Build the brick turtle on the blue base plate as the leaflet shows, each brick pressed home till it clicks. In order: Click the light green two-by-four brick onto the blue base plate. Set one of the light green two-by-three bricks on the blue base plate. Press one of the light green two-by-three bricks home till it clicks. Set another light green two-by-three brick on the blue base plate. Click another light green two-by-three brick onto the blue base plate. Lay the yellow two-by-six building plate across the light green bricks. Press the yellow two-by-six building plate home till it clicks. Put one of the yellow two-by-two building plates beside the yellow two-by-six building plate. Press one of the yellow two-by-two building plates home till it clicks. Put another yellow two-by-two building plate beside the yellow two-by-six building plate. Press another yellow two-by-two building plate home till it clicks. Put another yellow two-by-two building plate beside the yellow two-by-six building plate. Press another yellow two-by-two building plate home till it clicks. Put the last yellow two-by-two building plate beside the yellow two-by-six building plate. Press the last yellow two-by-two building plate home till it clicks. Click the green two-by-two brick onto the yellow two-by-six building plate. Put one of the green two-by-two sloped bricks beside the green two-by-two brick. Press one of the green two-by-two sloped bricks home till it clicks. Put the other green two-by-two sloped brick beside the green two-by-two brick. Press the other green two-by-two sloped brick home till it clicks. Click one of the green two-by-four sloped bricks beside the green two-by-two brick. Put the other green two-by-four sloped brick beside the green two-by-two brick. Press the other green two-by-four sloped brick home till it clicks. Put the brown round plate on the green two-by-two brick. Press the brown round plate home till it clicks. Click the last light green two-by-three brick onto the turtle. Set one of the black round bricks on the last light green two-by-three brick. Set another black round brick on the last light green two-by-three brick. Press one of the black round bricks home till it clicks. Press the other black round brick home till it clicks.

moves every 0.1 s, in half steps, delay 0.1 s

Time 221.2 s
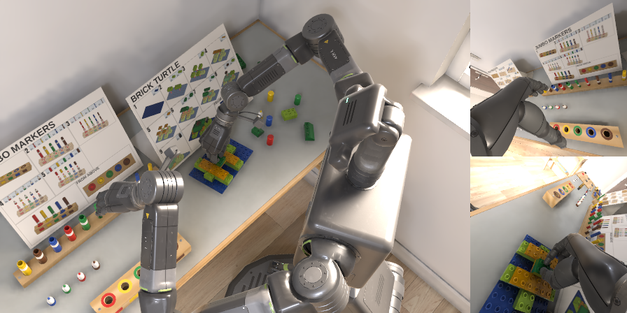C558 R497851465502600505442505419000t517535622i518556622m507545563r490543556l478541551e568765513 L445782385500600500595500468096t515512623i521394624m504394625r487393622l472396602e470775310

R504538509509500509500
R508540506516500517500
R508546506514498516500
R505556507
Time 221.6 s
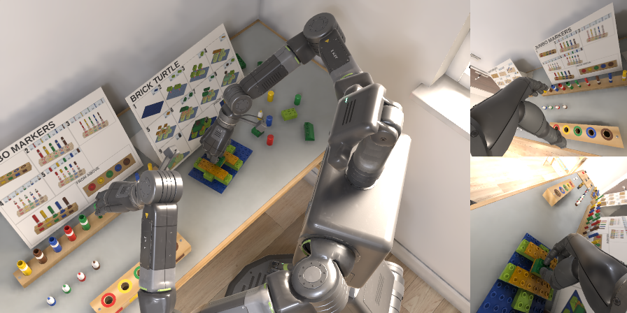C558 R497850465495599511441506419000t517535622i518555622m507545563r490543556l478541551e570764513 L445782385500600500595500468096t515512623i521394624m504394625r487393622l472396602e470775310

R495502504500500500500
hold
hold
hold
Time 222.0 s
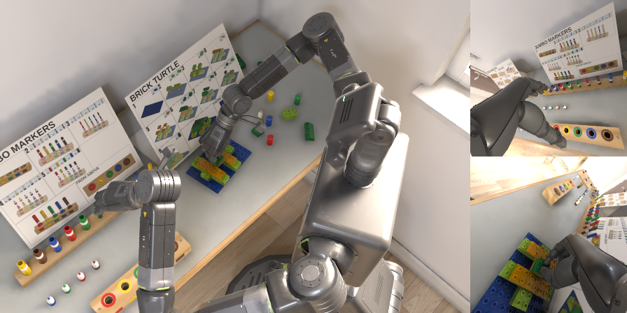C558 R495850465495599512441507419000t518536622i517557623m507545563r490543556l478541551e570764513 L443783386500600500595500468096t515512623i521394624m504394625r487393622l472396602e470775310

hold
R512534502t499512496
R516560504502500501500t499507498i500494498m500500501r500499501l500500501 L501500498
R518564505t498495500i499506501m500500502r500499502l501498505
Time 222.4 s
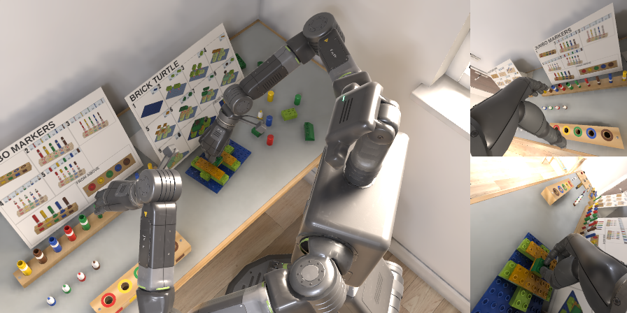C558 R495850465492599512441505420000t517536622i517556622m507545563r490543556l478542551e570765513 L445782385500600500595500467096t515512623i521394624m504394625r487393622l472396602e470775310

R496502503500500500500t498495502i498507503m500499506r500497506 L494502503
Rt498493503i498508504m499499510r500498508l501498507
Rt498492503i498509504
Ri499504501r500500504
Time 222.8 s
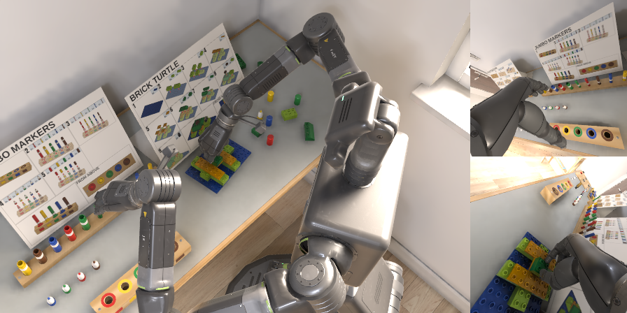C558 R494850465492599512441505420008t517531624i515565626m506543572r490540564l479539558e570765513 L444783386500600500595500468096t515512623i521394624m504394625r487393622l472396602e470775310

R503502499500500500500t498496501i500501500m500500502
R503500499500502500500t497495501l500500501
R503484499503514504500t497490501i500505500
R503466499505530507500t498483500i500511500
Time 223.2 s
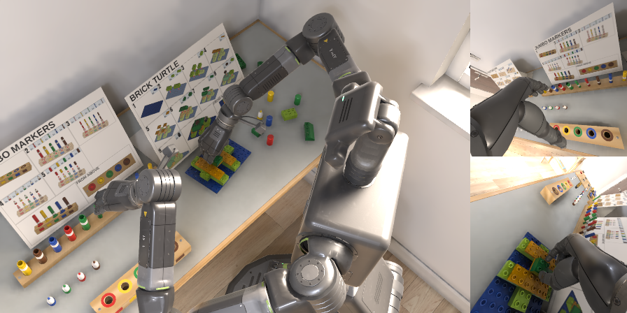C558 R495850465492599513438505422015t514525625i515567626m506543574r490540566l479539560e571764513 L444783386500600500595500468096t515512623i521394624m504394625r487393622l472396602e470775310

R503446495508544511500t500488499e539504503
R504434493511554513500t501496499e538512500
R501426494516564513500
R494416494518572512500
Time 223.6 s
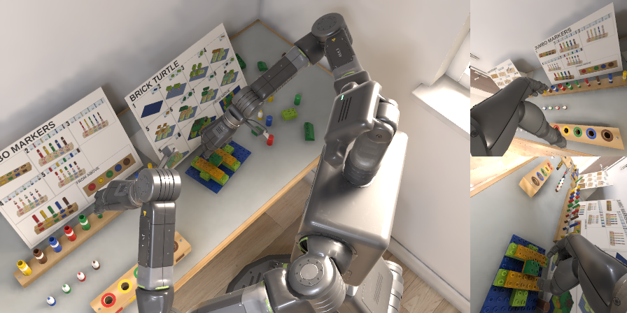C558 R495838465491597524415505448030t514515624i515577626m506543574r490540566l479539560e577766514 L444782386500600500595500468096t515512623i521394624m504394625r487393622l472396602e470775310

R485436494521578511500t501502500
R476472494524578511500
R475522491524578506500
R481560492524578502500e385582436
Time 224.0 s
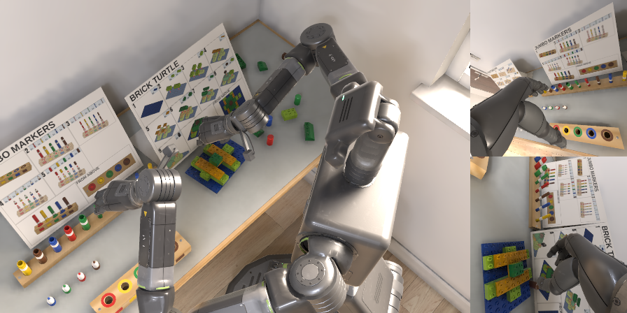C558 R491831465502592540400502500028t515517624i515577626m506543574r490540566l479539560e563776508 L444783386500600500595500468096t515512623i521394624m504394625r487393622l472396602e470775310

R488582493524576497500e391578424
R491584495523572494500e407572419
R496576495520564493500
R497560496517552493500
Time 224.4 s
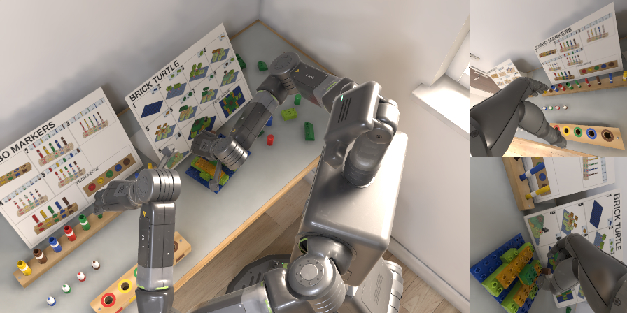C558 R490846465523586546410501544028t515517624i515577626m506543574r490540566l479539560e548788497 L444783386500600500595500468096t515512623i521394624m504394625r487393622l472396602e470775310

R499538497512534495500
hold
hold
R503504504
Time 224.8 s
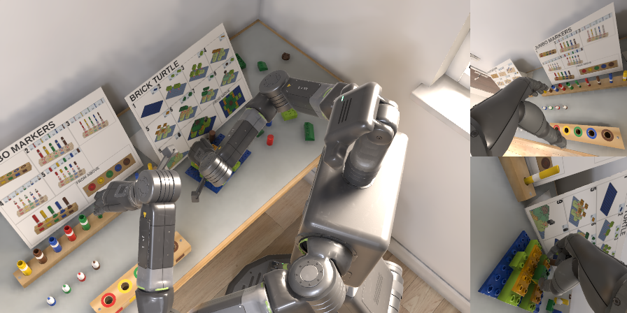C558 R490852464535582545421500561029t512516624i515577626m506543574r490540566l479539560e541795487 L444782386500600500595500468096t515512623i521394624m504394625r487393622l472396602e470775310

Rt505501501
R503502504500496500500
R504492505495484504500t506501501
R507482504489470508500
R508468506481454510500t505502500 L504496502
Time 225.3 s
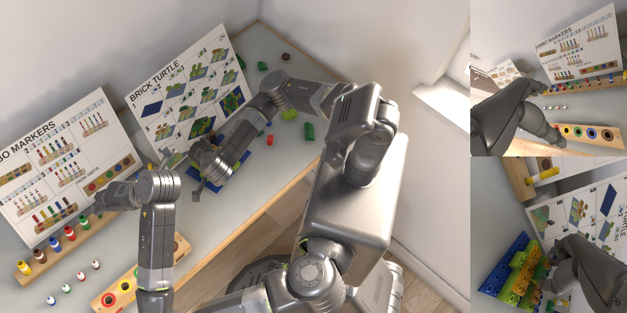C558 R490851464531583546417500556030t515515625i515577626m506543574r490540566l479539560e544793491 L444783386500600500595500468096t515512623i521394624m504394625r487393622l472396602e470775310

R510458507476444510500
R511450508475438509500t499501500e582428580
R513450509471434507500t497500500e595416576
R517456518469430504500e611408568
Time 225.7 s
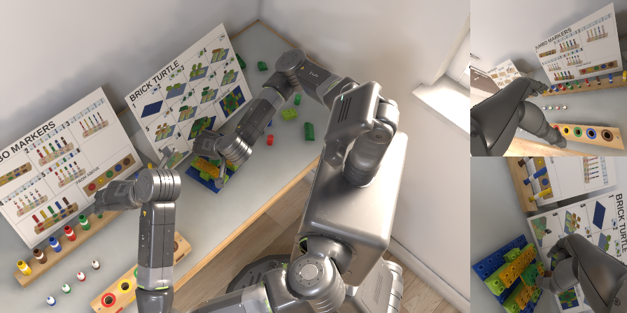C558 R490843466509592539402500521028t518517625i515577626m506543574r490540566l479539560e560780506 L444782386500600500595500468096t515512623i521394624m504394625r487393622l472396602e470775310

R518470526469430499500
R519498528468430496500
R515522522469434495500
R509532516474444493500
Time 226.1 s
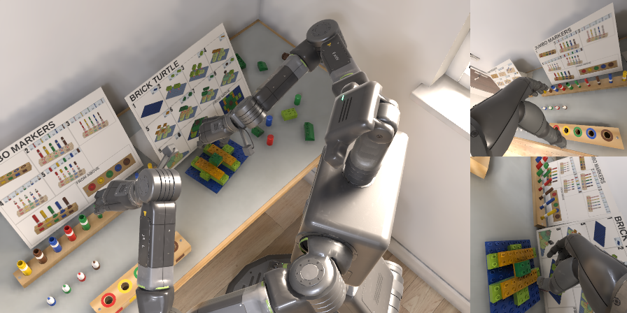C558 R493840470496598520404502473028t515517625i515577626m506543574r490540566l479539560e578766514 L444782386500600500595500468096t515512623i521394624m504394625r487393622l472396602e470775310

R503528511479454493500
R500526509481460492500
R499524506484464492500
R499518502488470493500
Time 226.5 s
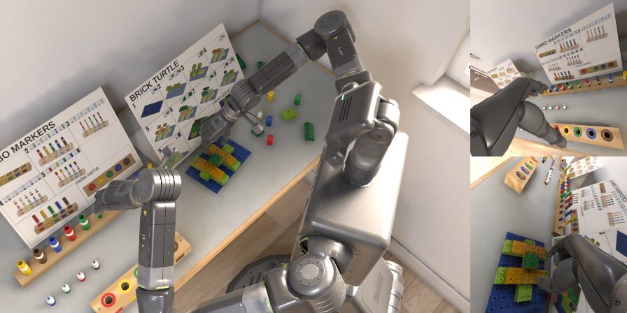C558 R494847472498600504417500444028t515517625i515577626m506543574r490540566l479539560e576763514 L444782386500600500595500468096t515512623i521394624m504394625r487393622l472396602e470775310

R499510497493482496500
R502502496498492499500
R502498496
hold
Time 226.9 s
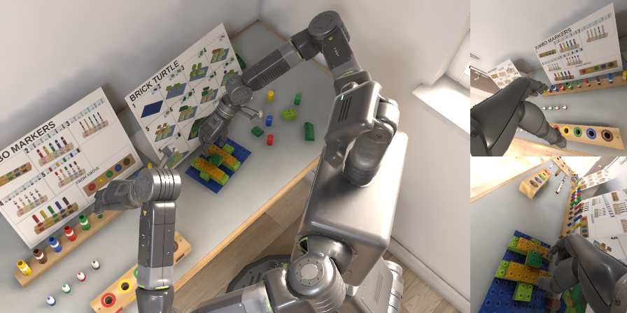C558 R494849472500600500424500435028t515517625i515577626m506543574r490540566l479539560e574763514 L444782386500600500595500468096t515512623i521394624m504394625r487393622l472396602e470775310

hold
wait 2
R504498497
hold
hold
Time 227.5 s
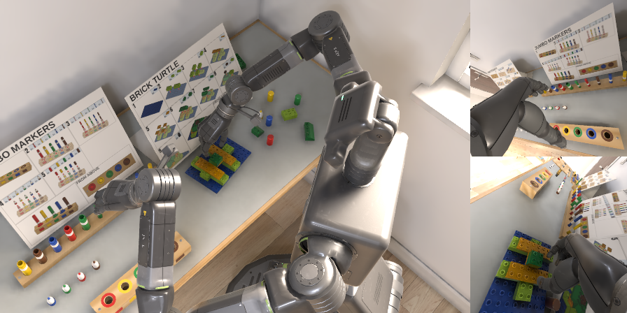C558 R494849472500600500424500435028t515517625i515577626m506543574r490540566l479539560e574763514 L444782386500600500595500468096t515512623i521394624m504394625r487393622l472396602e470775310

hold
R505496498507510504500
R511496497515518510500
R514496491518522514500
R516496488520524513500
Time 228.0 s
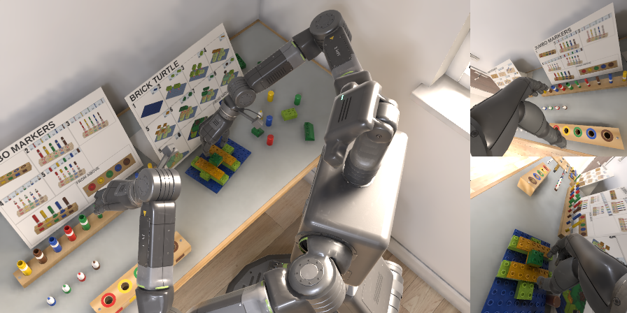C558 R495849472497600505420501440028t515517625i515577626m506543574r490540566l479539560e576763514 L444782386500600500595500468096t515512623i521394624m504394625r487393622l472396602e470775310

R517494489522528514500e532530495
R519492490526530516500e534540491
R532492487531532514500e532550487
R552486480540540515500e519560481
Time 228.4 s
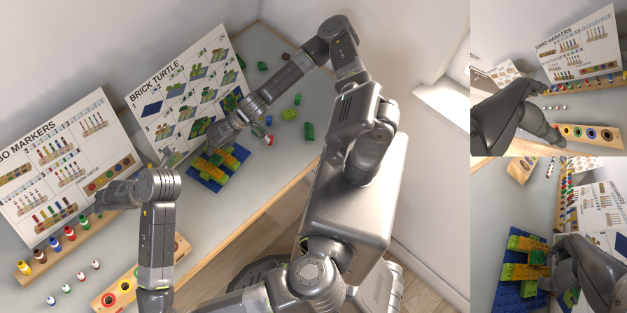C558 R499848470490597523410501457028t515517625i515577626m506543574r490540566l479539560e584770513 L444782386500600500595500468096t515512623i521394624m504394625r487393622l472396602e470775310

R570482472546548516500e500572475
R584476466549550515500e483588464
R581480464550548509500e476616444
R529500472548548503500e444636418
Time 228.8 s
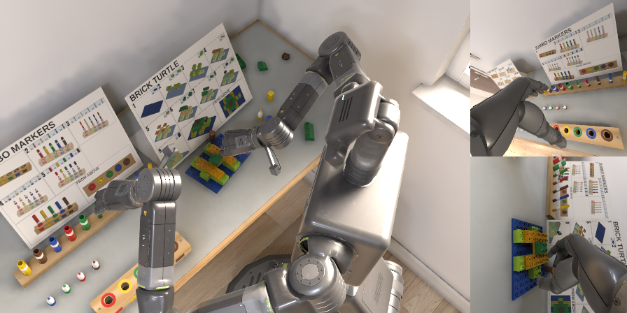C558 R513844466493584554401500488028t515517625i515577626m506543574r490540566l479539560e583787506 L444782386500600500595500468096t515512623i521394624m504394625r487393622l472396602e470775310

R462522482547546498500e403630401
R411534493542542493500e379598399
R390532502536536492500e381562409
R400524508529528493500e403532427
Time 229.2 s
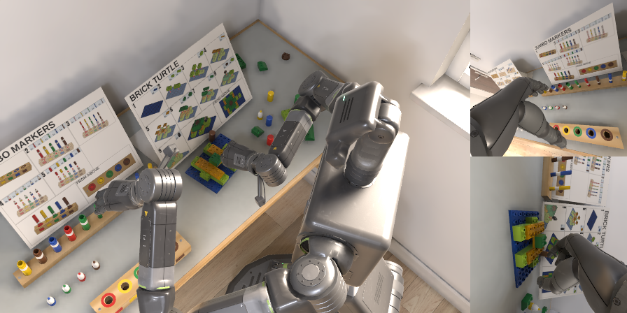C558 R509847464512567573401500516028t515517625i515577626m506543574r490540566l479539560e568805491 L444782386500600500595500468096t515512623i521394624m504394625r487393622l472396602e470775310

R423518509521520495500e426518444
R459508505511510497500
hold
R499498502
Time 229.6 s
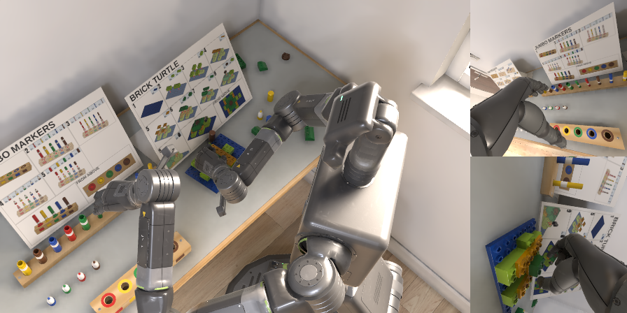C558 R493850466527554580405500531028t515517625i515577626m506543574r490540566l479539560e553810479 L444783386500600500595500468096t515512623i521394624m504394625r487393622l472396602e470775310

hold
hold
hold
hold
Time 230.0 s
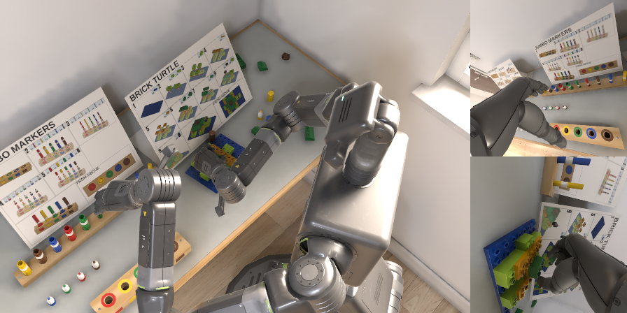C558 R493850466526554580405500531028t515517625i515577626m506543574r490540566l479539560e553810480 L444782386500600500595500468096t515512623i521394624m504394625r487393622l472396602e470775310

R502500501
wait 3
R502494517494508503500
R503488538488516505500
R503488558482524508500t500499499
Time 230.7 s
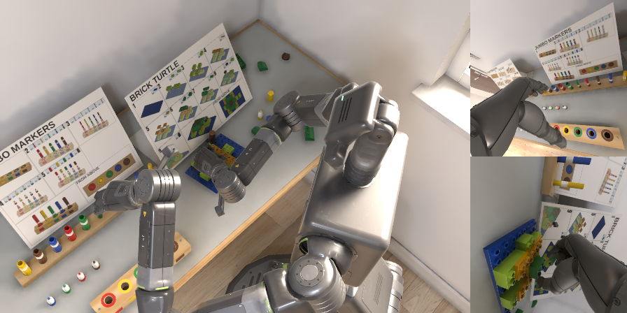C558 R493850468528557577406500534028t515517625i515577626m506543574r490540566l479539560e554809482 L444782386500600500595500468096t515512623i521394624m504394625r487393622l472396602e470775310

R504492564479528509500
R505498562479526509500
R506502548484522509500
R505502530t500500501
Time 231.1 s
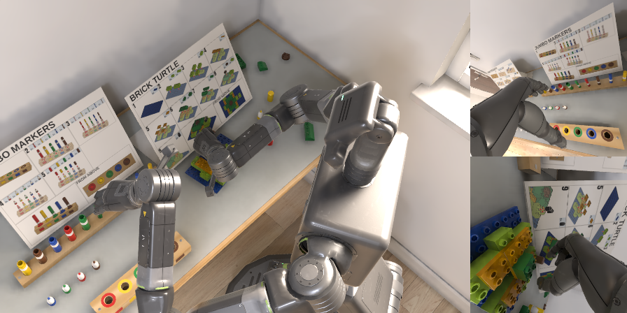C558 R494850479536567565413500549029t515516624i515577626m506543574r490540566l479539560e558807485 L444782386500600500595500468096t515512623i521394624m504394625r487393622l472396602e470775310

R502500508496504503500
hold
R501498498t500501500
hold
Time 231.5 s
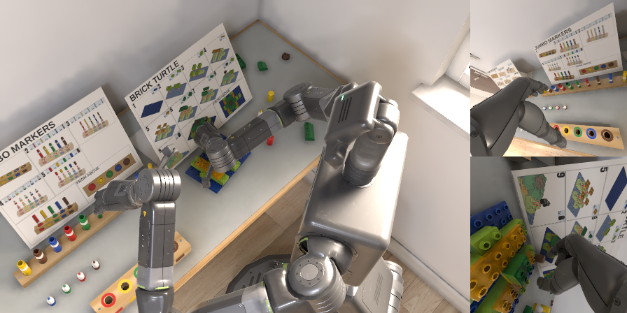C558 R494850482538571559416500554029t515516625i515577626m506543574r490540566l479539560e560807487 L444782386500600500595500468096t515512623i521394624m504394625r487393622l472396602e470775310

R502494496496500503500t500500499
R504486493489502508500t500499500
R505478487478504515500t500499500e518492517 L503498499
R504474480468504521500
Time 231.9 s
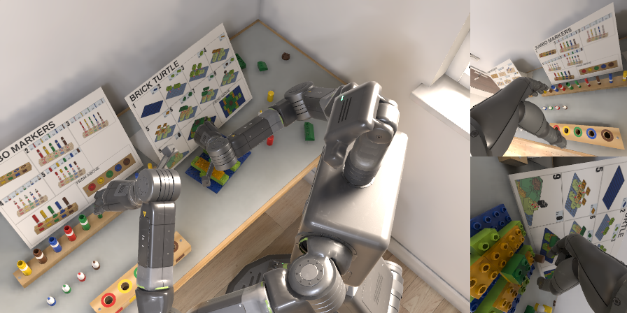C558 R494849481535577553416500555029t515516624i515577626m506543574r490540566l479539560e562806488 L444783386500600500595500468096t515512623i521394624m504394625r487393622l472396602e470775310

R506472472458504527500
R508474464453506534500
R508478459450506534500
R508488459453504534500
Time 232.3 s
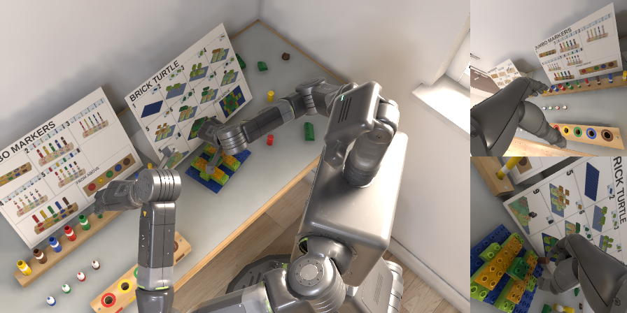C558 R495845473518595525418500557029t515516624i515577626m506543574r490540566l479539560e571805492 L444782386500600500595500468096t515512623i521394624m504394625r487393622l472396602e470775310

R507494465459504530500
R506502472466504525500e551492511
R503504481477504517500
R503502490489502508500
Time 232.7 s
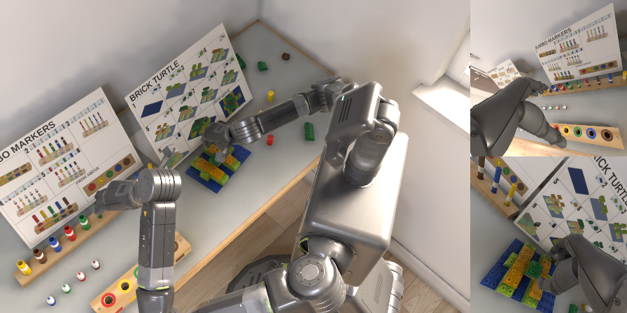C558 R495845466501600502420500560029t515516624i515577626m506543574r490540566l479539560e581804493 L444782386500600500595500468096t515512623i521394624m504394625r487393622l472396602e470775310

hold
hold
hold
R501522498t500505500i500493499
R501542498500498500500
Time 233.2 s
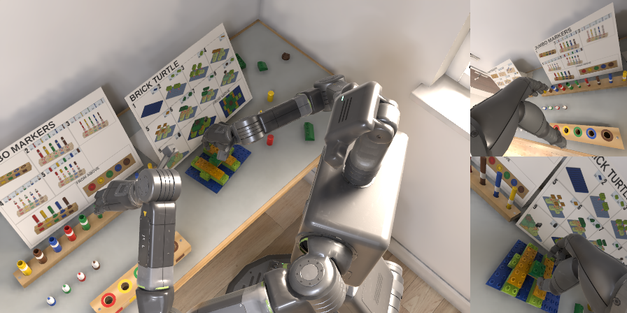C558 R495845466500600500420500560029t515516624i515577626m506543574r490540566l479539560e582804494 L444782386500600500595500468096t515512623i521394624m504394625r487393622l472396602e470775310

R504546497t500505500i500494500
R503534499t500504500i500496500
R501518498t500504500i500496500
Rt500504500i500495500
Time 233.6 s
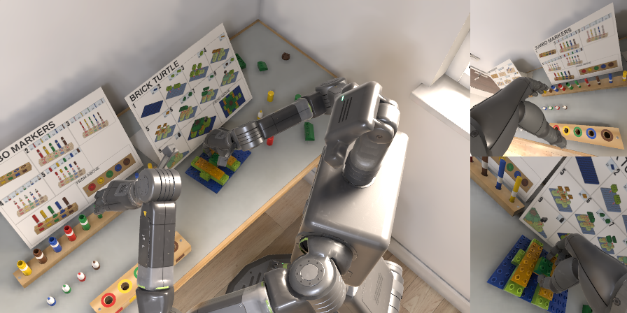C558 R495854466500600500419500559020t515522624i515570625m506543574r490540566l479539560e584806492 L444782386500600500595500468096t515512623i521394624m504394625r487393622l472396602e470775310

Rt500504500i500495500
Rt500501500i500499500
Rt501507498i501493498m500500499r500500499l500500499
Rt501514497i502487496m500500497r500500497l501500497
